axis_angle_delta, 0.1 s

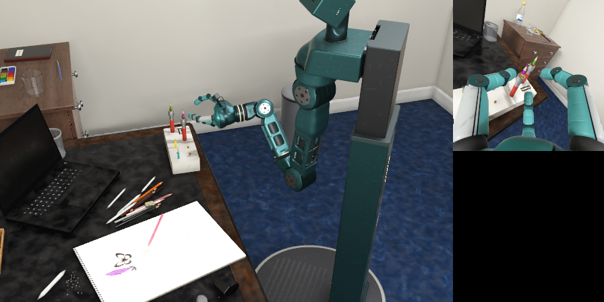R 506 -47 177, 98 -11 -19, -13 -99 -9, 50, tips 0 -33 153, 29 17 152, -29 17 153. Base. Camera -239 1485 1145, 32 -77 -56, -93 -37 -1

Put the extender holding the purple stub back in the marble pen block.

done
